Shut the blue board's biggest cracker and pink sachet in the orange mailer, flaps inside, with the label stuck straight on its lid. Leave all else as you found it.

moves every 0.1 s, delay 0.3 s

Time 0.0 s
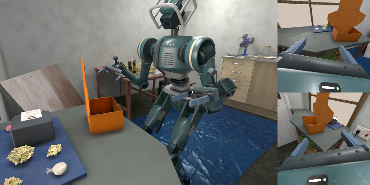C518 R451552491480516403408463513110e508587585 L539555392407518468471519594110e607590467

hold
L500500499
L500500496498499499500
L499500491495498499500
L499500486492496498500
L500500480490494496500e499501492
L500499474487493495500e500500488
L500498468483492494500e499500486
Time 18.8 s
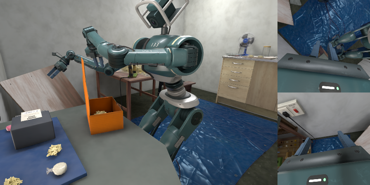C518 R339560516443564448433500574090e438552552 L439540499509591541598500478026e484516422

R500500500 B492502579
L500500500 B492502576
B492502572
B493503567
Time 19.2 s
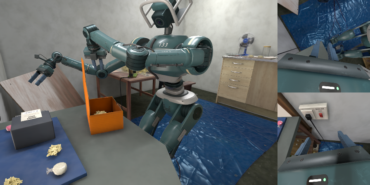C518 R342560468457564436417500556090e430552526 L444540475499591542600500502026e506516410

B494502560
B495502552
B496501542
B497501533
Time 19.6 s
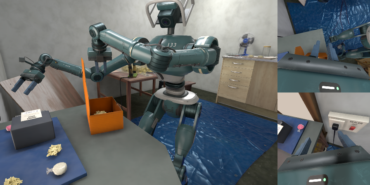C518 R355560427472564429407500537090e429552503 L453540455490591541597500523026e526516405

B498501522
B499501511
hold
hold
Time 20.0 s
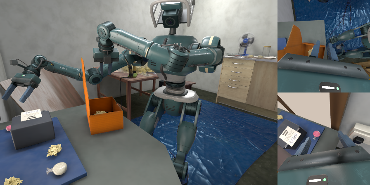C518 R366560405480564426403500526090e430553491 L459540445485591540594500535026e537516404

hold
hold
R500501500500500500497
R502508498501500500500
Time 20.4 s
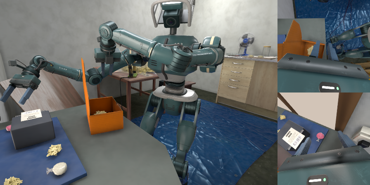C518 R367560403481564426403500525090e430553491 L460540444485591539593500536026e537516404

R506517496501500500497
R510527491502500500500
R512533486502499499497
R510532482502499499500
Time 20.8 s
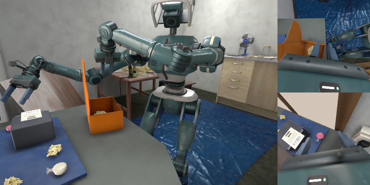C518 R368562403481565426403500525084e431554491 L460540444485591539593500536026e537516404

R505526481501500500497
R500520482
R497516484500500500497
R497511488
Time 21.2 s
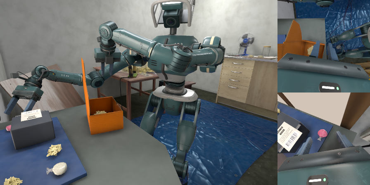C518 R372575396482567428403500524078e434557487 L460540444485591539593500536026e537516404

R498507492500500500497
hold
R500500499500500500497
R500500500
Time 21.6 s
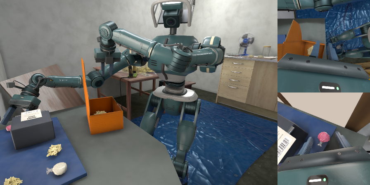C518 R371582390482567428403500524072e435554481 L460540444485591539593500536026e537516404

R500500500500500500497
R500500500
R500500501500500500497
hold
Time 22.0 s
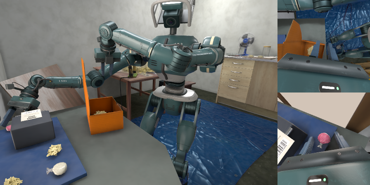C518 R371582389482567428403500524069e435554481 L460540444485591539593500536026e537516404

R500500500500500500497
hold
R500500500500500500497
hold
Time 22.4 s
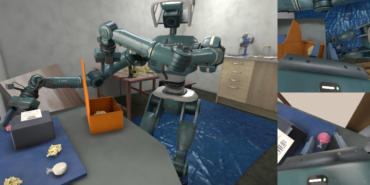C518 R371582390482567428403500524060e435554481 L460540444485591539593500536026e537516404

R500500500500500500497
hold
R500500500500500500497
hold
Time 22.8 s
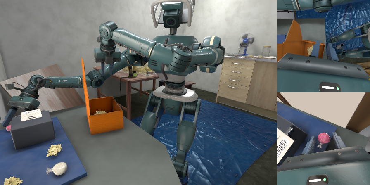C518 R371582390482567428403500524054e435554481 L460540444485591539593500536026e537516404

R500500500500500500497
hold
R500500500500500500497
hold
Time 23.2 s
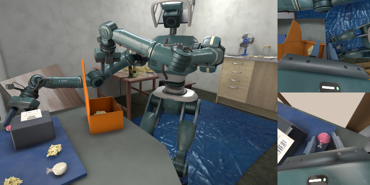C518 R371582389482567428403500524048e435554481 L460540444485591539593500536026e537516404

R500500500500500500497
hold
R500500500500500500497
hold
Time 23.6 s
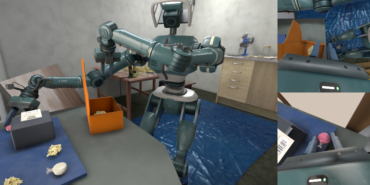C518 R371582389482567428403500524042e435554481 L460540444485591539593500536026e537516404

R500500500500500500497
hold
R500500500500500500497
hold
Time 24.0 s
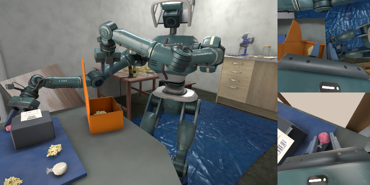C518 R371582389482567428403500524036e435554481 L460540444485591539593500536026e537516404

R500500500500500500497
hold
R500500500500500500497
hold
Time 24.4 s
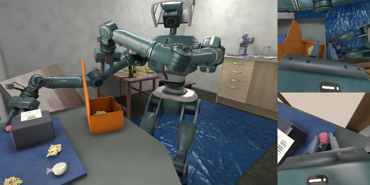C518 R371582389482567428403500524034e435554481 L460540444485591539593500536026e537516404

R500500500500500500497
hold
R500500500500500500497
hold
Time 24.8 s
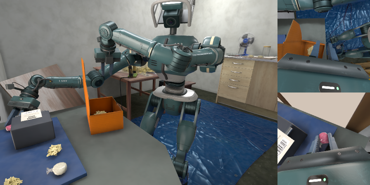C518 R371582389482567428403500524026e435554481 L460540444485591539593500536026e537516404

R500500500500500500497
hold
hold
hold
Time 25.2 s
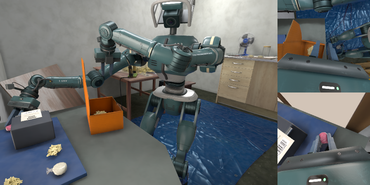C518 R371582389482567428403500524021e435554481 L460540444485591539593500536026e537516404

hold
hold
R501497503 L505500493500499500500
R502492508 L511500485500498500500
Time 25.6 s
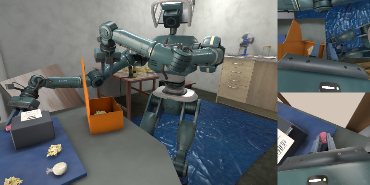C518 R371582389482567428403500524021e435554481 L460540444485591539593500536026e537516404

R505487516 L519500473500496500500
R509484524500499500500 L525500464500494500500
R514485532501498500500 L529500458500493500500
R520487538501497500500 L531500456500493500500
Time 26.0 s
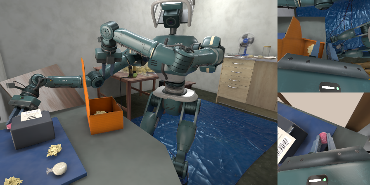C518 R371580391482567428403500524021e435555483 L462540441484591539593500537026e540517402

R525489544501496499500e503517544 L532500455500492499500
R528490546502496499500e505515545 L532500455500492499500
R530490546502495499500e506511547 L532500454500493500500
R532490546501494499500e507507546 L532501454500493500500
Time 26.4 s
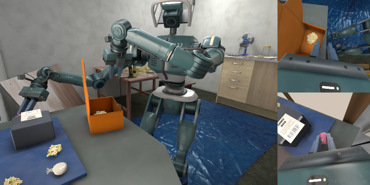C518 R378574407484568428402499521021e434563503 L476540421480591537588501547026e558520388

R533489545501494499500e510505544 L532500455500493500500
R534489543502494499500e512504541 L531500455500493500500
R536488542501494499500e514504537 L531500455500493499500
R538488540501493499500e516506533 L532501454500492499500
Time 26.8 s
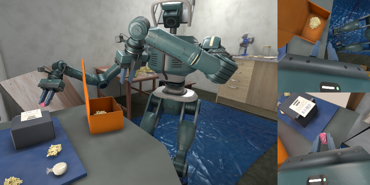C518 R391569427489569428401500515021e437567522 L490540402475590535582500557026e574522382

R541487537501492499500e518506528 L532500455499492500500
R544487534501491499500e519506523 L532500454499493500500
R548487527500489499500e518507518 L531500455500493500500
R550488519500488499500e515507512 L531500454500492500500
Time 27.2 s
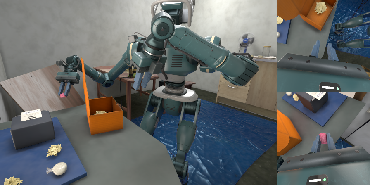C518 R404565443494570429400500507021e442568534 L501540385473590533576500565026e584522379

R552490507499487498500e509506505 L531500454500492500500
R553491494498487498500e503504498 L532500455500493500500
R550495479498487499500e495501490 L531501455500493500500
R544498468498487499500e488498482 L531500454499493499500
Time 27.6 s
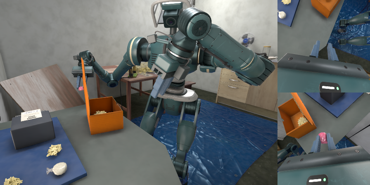C518 R424560455505571429400500493021e450571542 L515540365469590529569500573026e595521379

R536501462498488499500e484498476 L530500456499493499500
R529503461498490499500e485498472 L528500460500493500500
R520503468498493500500 L521501470500495500500
R512502477498496500500 L514501480499497500500
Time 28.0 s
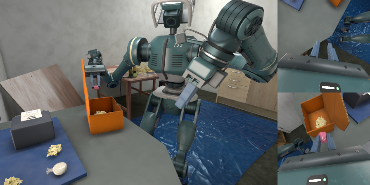C518 R447557446521569430404501472021e446572536 L531540343466591525559500580026e599517378

R505501488 L506500491499498500500
hold
hold
L499500500
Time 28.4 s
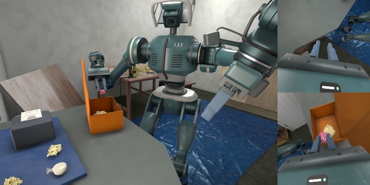C518 R455558434527567431407500463021e443571528 L539540331464590523554500584026e598514378

hold
hold
hold
hold
R502502493502500500500
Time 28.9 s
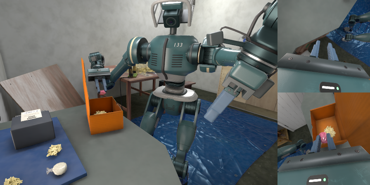C518 R455558434527567431407500464021e444572528 L539540331464590523553500585026e598514378

R504504484504500501500
R506508471506500503500
R508511461508500504500
R510513456510500504500
R511515456511500504500e500496442
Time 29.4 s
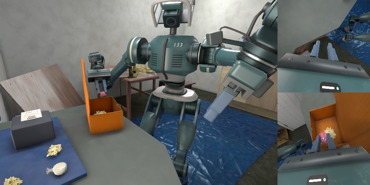C518 R457560427526571434407500463021e440570520 L539540331464591523553500585026e598514378

R509521462510500504500e506499452
R508528471510499504500e508500466
R505533481509499504500e508502480
R504534489507500503500
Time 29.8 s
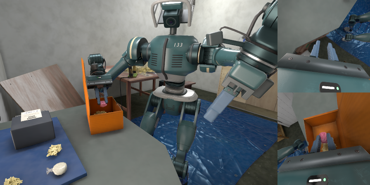C518 R461567408522582446407500463021e439568498 L539541331464591523553500585026e598514378

R502530494504500502500
R502523497502500501500
R501515498
R501509499500500500527
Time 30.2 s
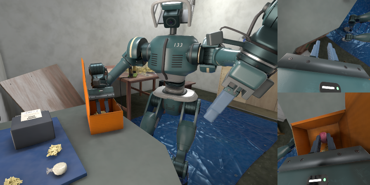C518 R463581402518588456407500462021e442569492 L539540331464591523553500585026e598514378

hold
R500502500
hold
hold
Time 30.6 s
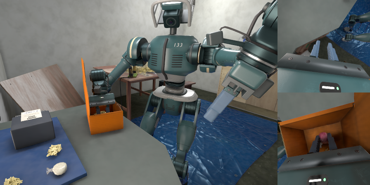C518 R464585402518588456407500462035e443570493 L539540331464590523553500585026e598514378

hold
hold
hold
hold
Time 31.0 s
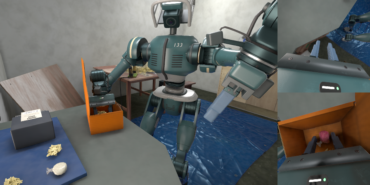C518 R464586402518588456407500462048e443571493 L539540331464590523553500585026e598514378

R499495501
R499488502
R498475504498500499500
R498464506495500498500
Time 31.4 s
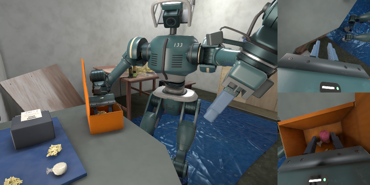C518 R463585402518588456407500462048e443570493 L539540331464590523553500585026e598514378

R497455511495500498500e492491499
R497451515497498499478e489486496
R497450518501496501500e478470494
R498455519505496502500e471457495
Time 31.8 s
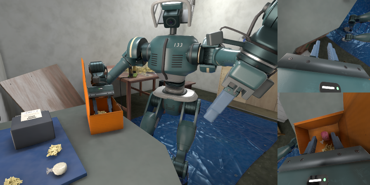C518 R463571405520585452407500462048e440567493 L539540331464590523553500585026e598514378

R499466517506497502500e475460497
R499478512505497501500e484471499
R500490506e493485499
R500497501501500500500e498495499
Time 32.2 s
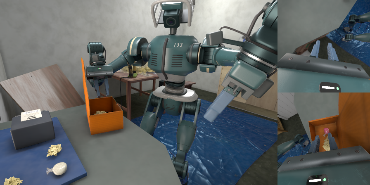C518 R462552413520588456409499458026e430552491 L539540331464590523553500585026e598514378

Re500499499
hold
B500500499
B499501493
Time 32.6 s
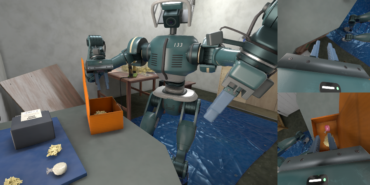C518 R462549414520589459410500457026e428549491 L539540331464590523553500585026e598514378

B498503482
B498505469
B497507456
L500500500 B496509445
B495511436
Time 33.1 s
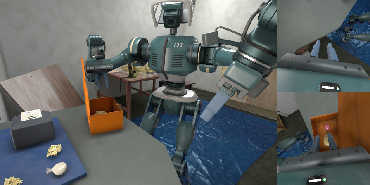C518 R460549416519589459409500459026e429548494 L535540331464590524555500583026e596514377

B494512430
B494513426
B494513424
B495513425
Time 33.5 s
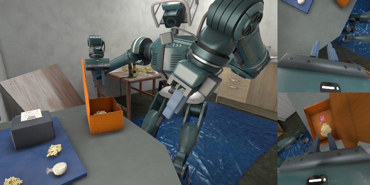C518 R452549434511589456403500476026e436548519 L511540336469590530570500572026e576514370

B495512428
B495511433
B495510441
B496508451
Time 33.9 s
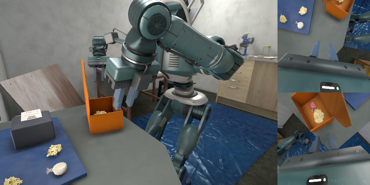C518 R447549457501589454400500498026e451549543 L482540349477590536584500554026e553514367

B497506462
B498504474
B499502487
hold
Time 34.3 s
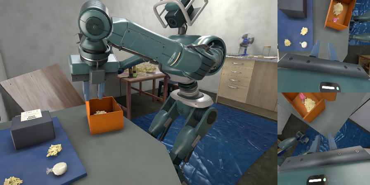C518 R447549474493589455401500515026e463549557 L463540362483591539592500539026e537514368

hold
hold
hold
R497499496499498500500 L502502501
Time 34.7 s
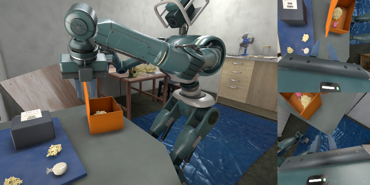C518 R447549478492589455402500519026e465549559 L459540365485591540593500536026e535514368

R493498491497495500500e497494499 L504505502
R487497484495490499500e495491497 L504506501
R481496479493487499500e494494489 L504505501
R479495475492485500500
